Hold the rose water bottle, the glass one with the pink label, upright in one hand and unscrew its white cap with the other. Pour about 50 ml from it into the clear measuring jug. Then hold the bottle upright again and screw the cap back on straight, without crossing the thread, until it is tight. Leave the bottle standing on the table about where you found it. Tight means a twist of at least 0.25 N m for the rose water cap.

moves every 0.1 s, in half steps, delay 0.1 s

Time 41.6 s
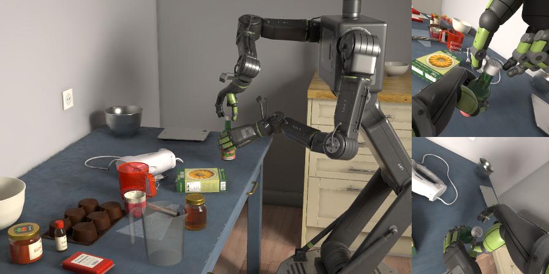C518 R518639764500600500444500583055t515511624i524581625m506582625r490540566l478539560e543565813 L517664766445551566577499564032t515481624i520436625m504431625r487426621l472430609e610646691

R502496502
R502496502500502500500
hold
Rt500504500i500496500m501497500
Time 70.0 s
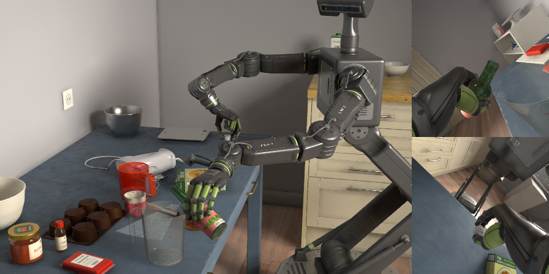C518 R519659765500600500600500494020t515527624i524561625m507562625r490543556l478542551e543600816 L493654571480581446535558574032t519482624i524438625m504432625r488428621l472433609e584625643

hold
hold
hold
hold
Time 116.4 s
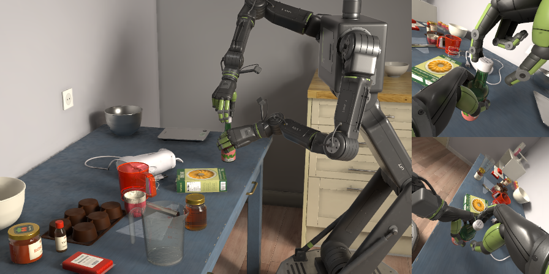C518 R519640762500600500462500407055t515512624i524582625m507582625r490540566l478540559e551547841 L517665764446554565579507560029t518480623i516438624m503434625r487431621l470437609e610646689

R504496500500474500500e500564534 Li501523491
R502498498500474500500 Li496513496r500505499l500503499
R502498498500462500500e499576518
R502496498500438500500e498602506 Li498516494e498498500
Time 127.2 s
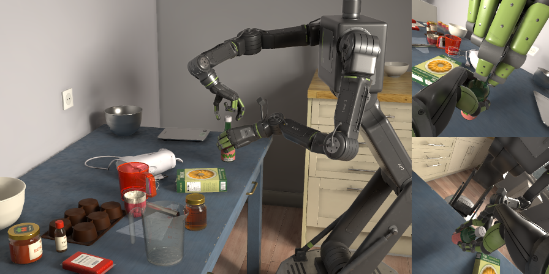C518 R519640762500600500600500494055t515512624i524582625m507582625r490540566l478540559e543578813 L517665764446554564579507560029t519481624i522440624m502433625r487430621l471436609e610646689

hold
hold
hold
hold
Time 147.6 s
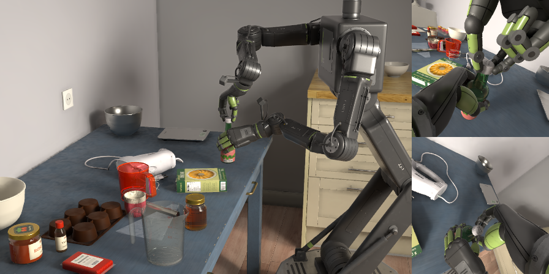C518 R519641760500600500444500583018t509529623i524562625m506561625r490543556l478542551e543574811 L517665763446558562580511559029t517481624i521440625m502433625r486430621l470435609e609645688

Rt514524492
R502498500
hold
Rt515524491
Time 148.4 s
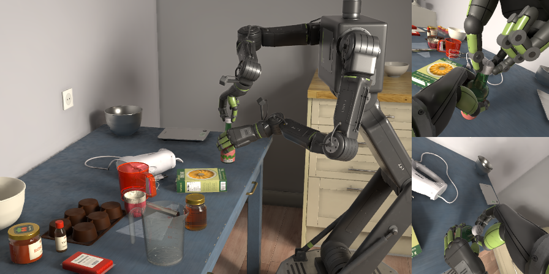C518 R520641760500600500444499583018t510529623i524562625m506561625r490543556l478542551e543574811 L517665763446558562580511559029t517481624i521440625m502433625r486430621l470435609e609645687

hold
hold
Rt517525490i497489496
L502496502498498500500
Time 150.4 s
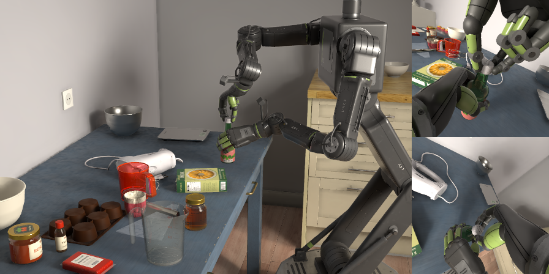C518 R520641760500600500443499582018t511529623i524563625m506561625r490543556l478542551e543574811 L517665763447558562580511559029t517481623i521440625m502433625r486429621l470435609e608645687

hold
hold
hold
hold
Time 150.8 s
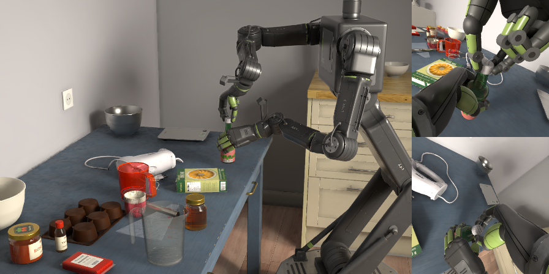C518 R520641760500600500443499582018t511529623i524563625m506561625r490543556l478542551e543574811 L517665763447558562580511559029t517481623i521440625m502433625r486429621l470435609e608645687

hold
hold
hold
hold
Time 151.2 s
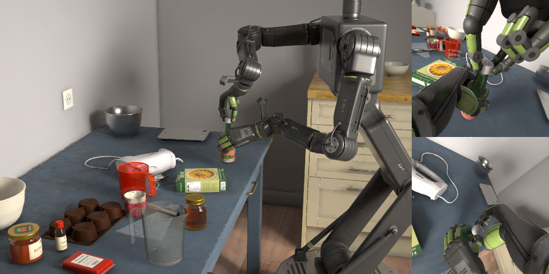C518 R520641760500600500443499582018t511529623i524563625m506561625r490543556l478542551e543574811 L517665763447558562580511559029t517481623i521440625m502433625r486429621l470435609e608645687

hold
hold
hold
hold
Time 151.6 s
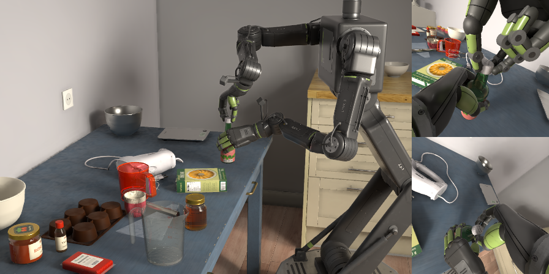C518 R520641760500600500443499582018t511529623i524563625m506561625r490543556l478542551e543574811 L517665763447558562580511559029t517481623i521440625m502433625r486429621l470435609e608645687

Lt505457485i499518493m501510496
hold
hold
hold
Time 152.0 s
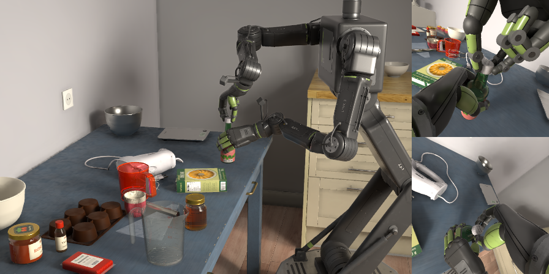C518 R520641760500600500443499582018t511529623i524563625m506561625r490543556l478542551e543574811 L517665763447558562580511559029t517481623i521440624m502433625r486430621l470435609e608645687

hold
R502496502500510500500
R504496502500516500500
R504498500500518500500i497487496e501494486
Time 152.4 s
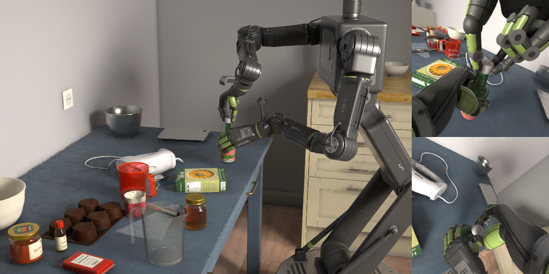C518 R520641760500600500444499583018t511529623i524563625m506561625r490543556l478542551e543575811 L517665763447558562580511559029t517480623i521440624m502433625r486430621l470435609e609645687

R502498500500518500500
hold
R504498502498506498500
hold
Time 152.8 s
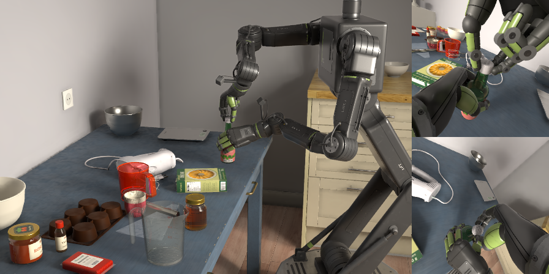C518 R520641760499600501453499588018t511529623i524563625m506561625r490543556l478542551e543574809 L517665763447558562580511559029t517480623i521440624m502433625r486430621l470435609e609645687

R504496502500504500500
hold
hold
hold
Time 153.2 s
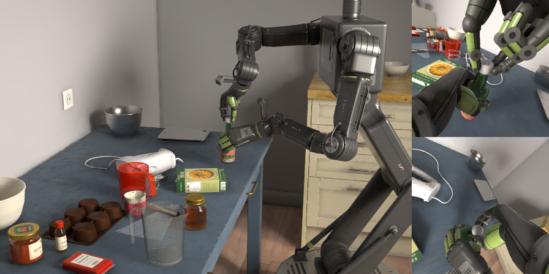C518 R520641760500600500454500589018t511529623i524563625m506561625r490543556l478542551e543574809 L517665763447558562580512559029t517481623i521440624m502433625r486430621l470435609e609645687

R502498502
hold
hold
hold
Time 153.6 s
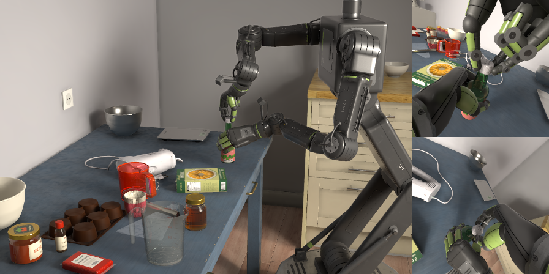C518 R520641760500600500454500589018t511529623i524563625m506561625r490543556l478542551e543574809 L517665763447558562580512559029t517481623i521440624m502433625r486430621l470435609e609645687

hold
hold
hold
hold
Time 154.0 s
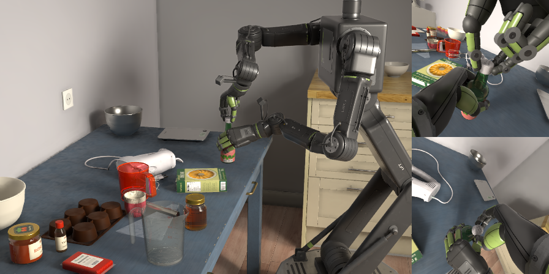C518 R520641760500600500454500589018t511529623i524563625m506561625r490543556l478542551e543574809 L517665763447558561580512559029t517481623i521440624m502433625r486430621l470435609e609645687

hold
hold
hold
hold
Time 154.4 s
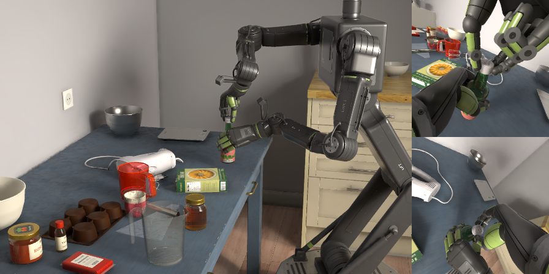C518 R520641760500600500454500589018t511529623i524563625m506561625r490543556l478542551e543574809 L517665763447558561580512559029t517481623i521440624m502433625r486430621l470435609e609645687

hold
hold
hold
hold
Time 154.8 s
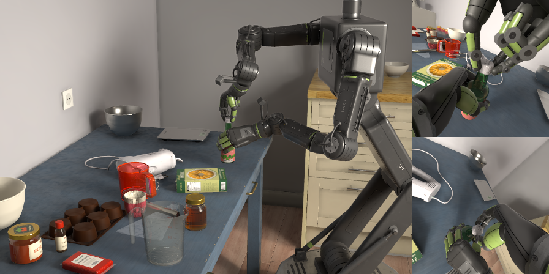C518 R520641760500600500454500589018t511529623i524563625m506561625r490543556l478542551e543574809 L517665763447558561580512559029t517481623i521440624m502433625r486430621l470435609e609645687

hold
hold
hold
hold
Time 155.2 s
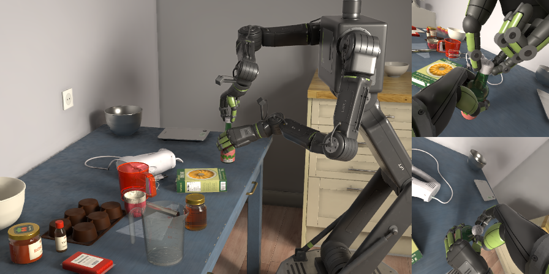C518 R520641760500600500454500589018t511529623i524563625m506561625r490543556l478542551e543574809 L517665763447558561580512559029t517481623i521440624m502433625r486430621l470435609e609645687

hold
hold
hold
hold
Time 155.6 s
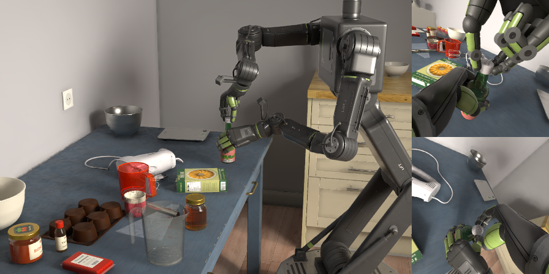C518 R520641760500600500454500589018t511529623i524563625m506561625r490543556l478542551e543574809 L517665763447558561580512559029t517481623i521440624m502433625r486430621l470435609e609645687

hold
hold
hold
hold
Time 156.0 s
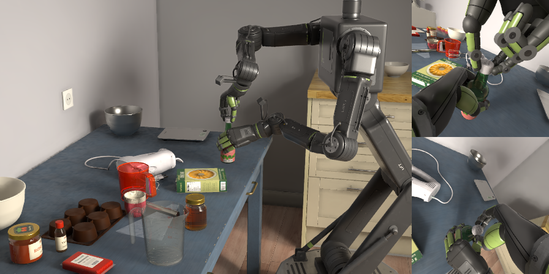C518 R520641760500600500454500589018t511529623i524563625m506561625r490543556l478542551e543574809 L517665763447558561580512559029t517481623i521440624m502433625r486430621l470435609e609645687

hold
hold
hold
Rt512517495i498492497m500491496
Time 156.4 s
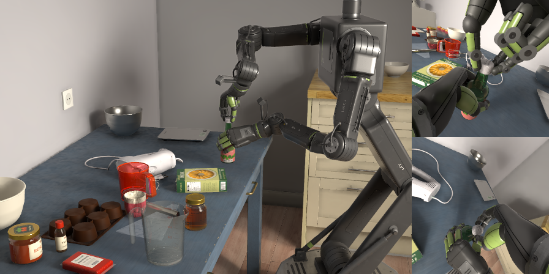C518 R520641760500600500454500589018t511529623i524563625m506561625r490543556l478542551e543574809 L517665763447558561580512559029t517481623i521440624m502433625r486430621l470435609e609645687

Rt503504499i499498499m500498499
Rt500499500i500502500m500501500
Rt501497500i500504500m500503500
Rt503494500i500507500m500508500r500500501l500500501
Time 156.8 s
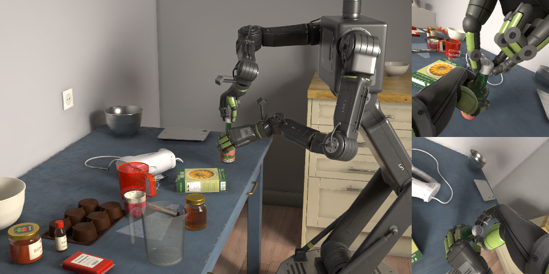C518 R520641760500600500454500589021t509527623i524563625m506562625r490543556l478542551e543574809 L517665763446558561580512559029t518480624i521440624m502433625r486430621l470436609e609645687

Rt504480500i500520500m500520500r500500503l501498503 Li499518494m501511496l503505499
Rt503483501m500519501r500499503l501497504
Ri500512500m500514500r500498507l500499503
Rt501497500l500499502
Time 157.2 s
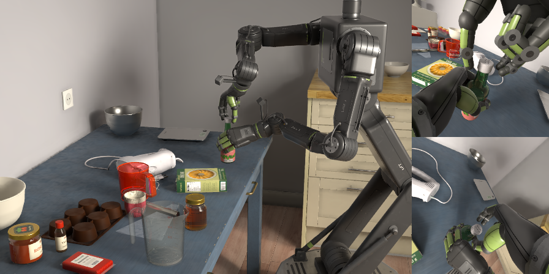C518 R520641760500600500455500589053t513512624i524581625m506579625r490542559l479540553e543574809 L516665763446558561579511560029t519480624i521439625m502433625r486430621l470437609e609645688

Rt501500500r500500504l500500502
Rr500500502
Rr500500502l500500502 Lt501458485i500520493
hold
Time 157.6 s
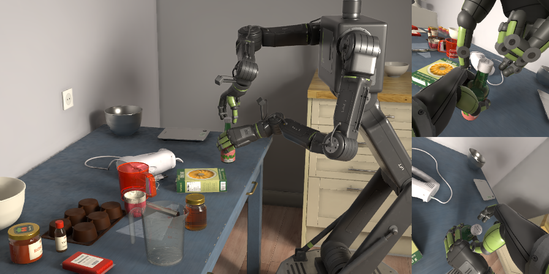C518 R520641760500600500455500589060t515509624i524584625m506584625r490541564l478540556e543574809 L516665763446558561579511560029t519480624i521439625m502433625r486430621l470437609e609645688

Rl500500502
Li497516494l503505499
hold
R502494500l501500501e500490500
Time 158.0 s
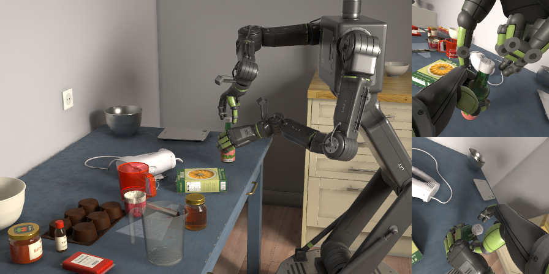C518 R520641760500600500455500589060t515509624i524584625m506584625r490540566l478540558e543574809 L516665763446558561579511560029t519480624i523440625m502433625r486430621l471437609e609645688

R502488500e500480500 Lt500458485i499518494
R502476502e498472498
R502462502l500499501e500460496
R504452502e502448498
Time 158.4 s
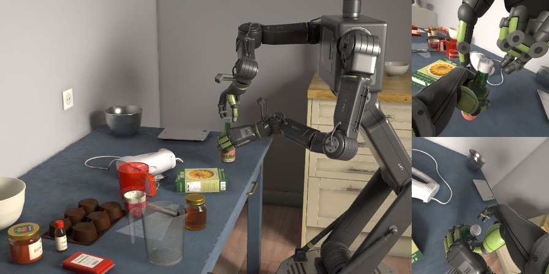C518 R520638760500600500455500589060t515509624i524584625m506584625r490540566l479540559e543570809 L516665763446558561579511560029t519480624i522439625m502433625r486430621l470437609e609645688

R502456500e504448498
R502470500
R502484502
Lt499458485r501505499l504504499
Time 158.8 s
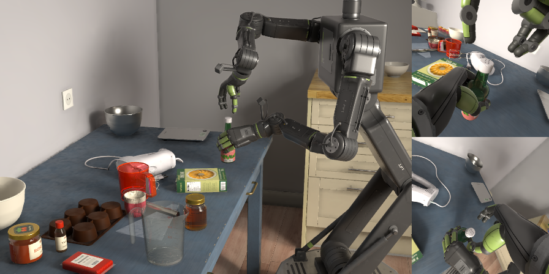C518 R520630760500600500455500589060t515509624i524584625m506584625r490540566l478539560e544561808 L517665763446558561579511560029t519480624i522439625m502433625r486430621l471437609e609646688

hold
hold
R504496500
hold
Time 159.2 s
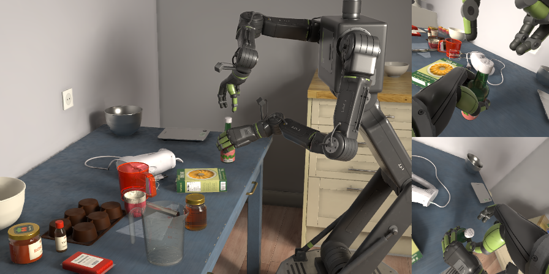C518 R520629760500600500455500589060t515509624i524584625m506584625r490540566l478539560e544561809 L516665763446558561579511560029t518480624i522439625m502433625r486430621l471436609e609646688

hold
hold
hold
hold
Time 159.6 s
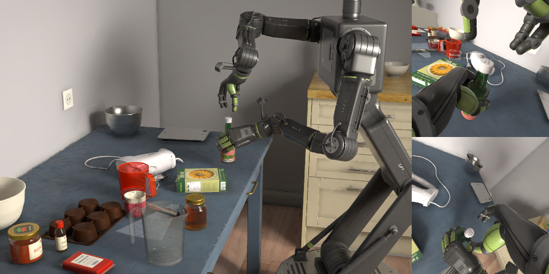C518 R520629760500600500455500589060t515509624i524584625m506584625r490540566l478539560e544561809 L516665763446558561579511560029t518480624i522439625m502433625r486430621l471436609e609646688

hold
hold
hold
hold
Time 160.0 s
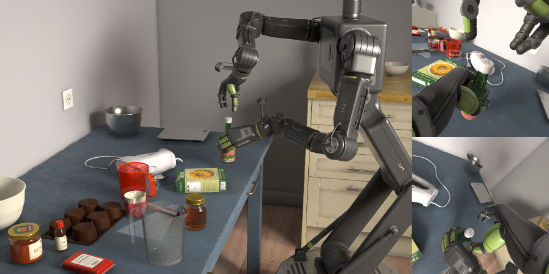C518 R520629760500600500455500589060t515509624i524584625m506584625r490540566l478539560e544561809 L516665763446558561579511560029t518480624i522439625m502433625r486430621l471436609e609646688

hold
hold
hold
Lt498458485r501505499l504504499
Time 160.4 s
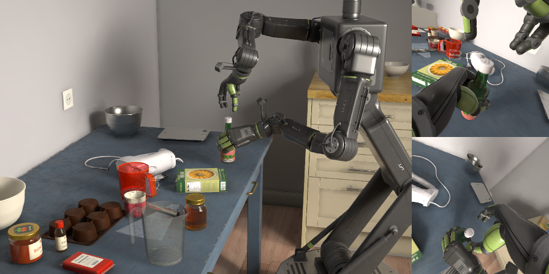C518 R520629760500600500455500589060t515509624i524584625m506584625r490540566l478539560e544561809 L516665763446558561579511560029t518480624i522439625m502433625r486430621l471436609e609646688

hold
hold
hold
Lt500458485l503504499
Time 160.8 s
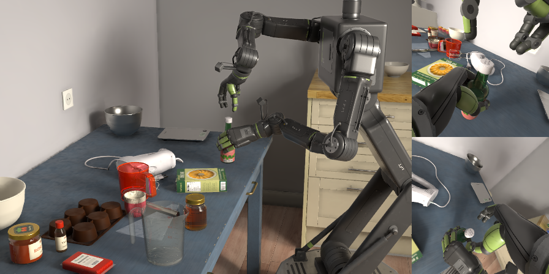C518 R520629760500600500455500589060t515509624i524584625m506584625r490540566l478539560e544561809 L516665763446558561579511560029t517480624i522439625m502433625r486429621l471435609e609646688

hold
hold
hold
hold
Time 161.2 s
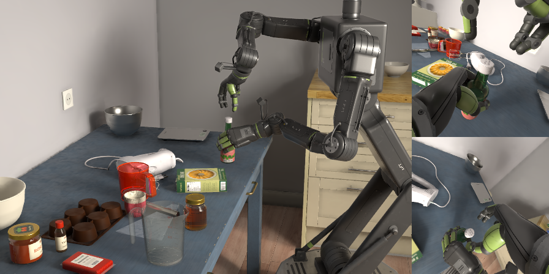C518 R520629760500600500455500589060t515509624i524584625m506584625r490540566l478539560e544561809 L516665763446558561579511560029t517480624i522439625m502433625r486429621l471435609e609646688

hold
hold
hold
hold
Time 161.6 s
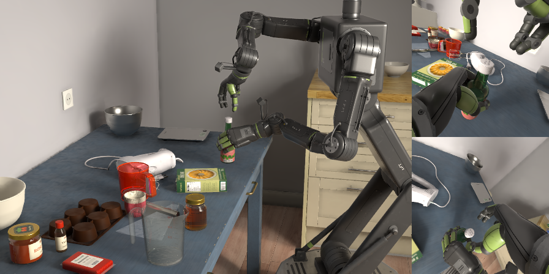C518 R520629760500600500455500589060t515509624i524584625m506584625r490540566l478539560e544561809 L516665763446558561579511560029t517480624i522439625m502433625r486429621l471435609e609646688

hold
hold
hold
hold
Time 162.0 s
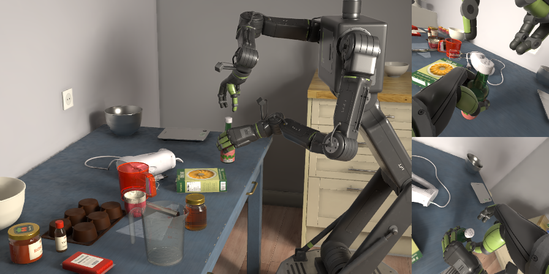C518 R520629760500600500455500589060t515509624i524584625m506584625r490540566l478539560e544561809 L516665763446558561579511560029t517480624i522439625m502433625r486429621l471435609e609646688

hold
hold
hold
hold
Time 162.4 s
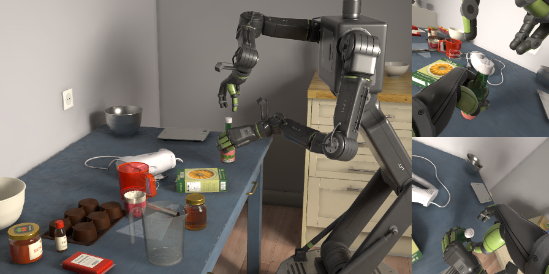C518 R520629760500600500455500589060t515509624i524584625m506584625r490540566l478539560e544561809 L516665763446558561579511560029t517480624i522439625m502433625r486429621l471435609e609646688

hold
hold
hold
hold
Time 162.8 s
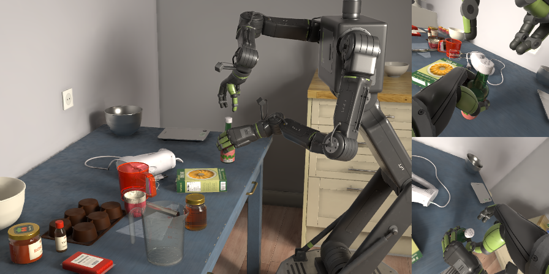C518 R520629760500600500455500589060t515509624i524584625m506584625r490540566l478539560e544561809 L516665763446558561579511560029t517480624i522439625m502433625r486429621l471435609e609646688

hold
hold
hold
hold
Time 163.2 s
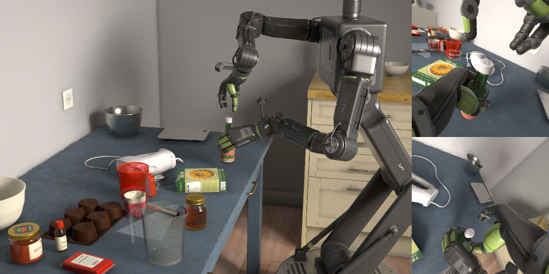C518 R520629760500600500455500589060t515509624i524584625m506584625r490540566l478539560e544561809 L516665763446558561579511560029t517480624i522439625m502433625r486429621l471435609e609646688

hold
hold
hold
hold
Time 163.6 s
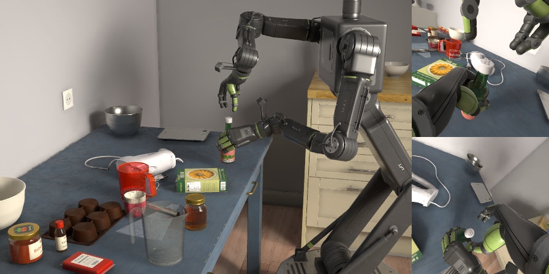C518 R520629760500600500455500589060t515509624i524584625m506584625r490540566l478539560e544561809 L516665763446558561579511560029t517480624i522439625m502433625r486429621l471435609e609646688

hold
Lt501458485m501511496
hold
hold
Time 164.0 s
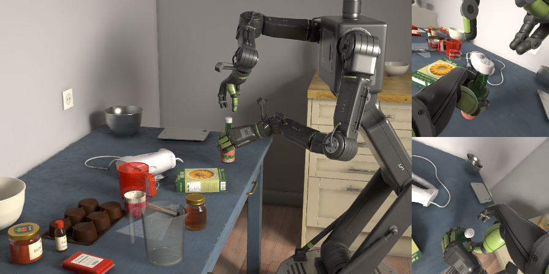C518 R520629760500600500455500589060t515509624i524584625m506584625r490540566l478539560e544561809 L516665763446558561579511560029t517480624i522439625m502433625r486429621l471435609e609646688

hold
hold
hold
hold
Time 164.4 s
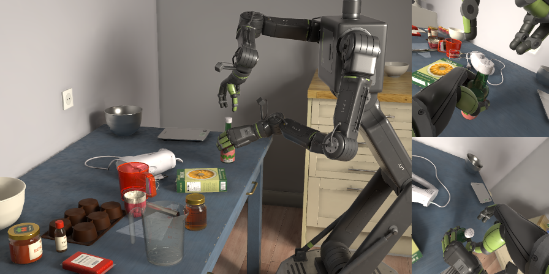C518 R520629760500600500455500589060t515509624i524584625m506584625r490540566l478539560e544561809 L516665763446558561579511560029t517480624i522439625m502433625r486429621l471435609e609646688

hold
hold
hold
hold
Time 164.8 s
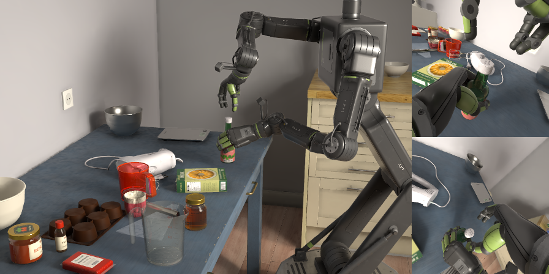C518 R520629760500600500455500589060t515509624i524584625m506584625r490540566l478539560e544561809 L516665763446558561579511560029t517480624i522439625m502433625r486429621l471435609e609646688

hold
hold
hold
hold
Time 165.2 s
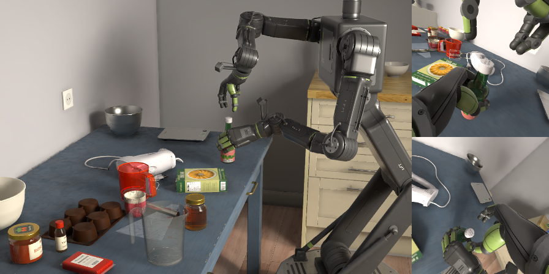C518 R520629760500600500455500589060t515509624i524584625m506584625r490540566l478539560e544561809 L516665763446558561579511560029t517480624i522439625m502433625r486429621l471435609e609646688

hold
hold
hold
hold
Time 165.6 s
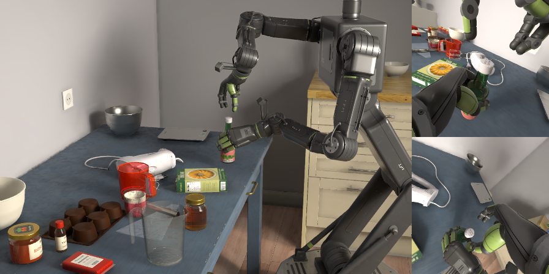C518 R520629760500600500455500589060t515509624i524584625m506584625r490540566l478539560e544561809 L516665763446558561579511560029t517480624i522439625m502433625r486429621l471435609e609646688

hold
hold
R501482510502494502500 L498490494500498500500
R501466522502484502500 L491482484500494500500
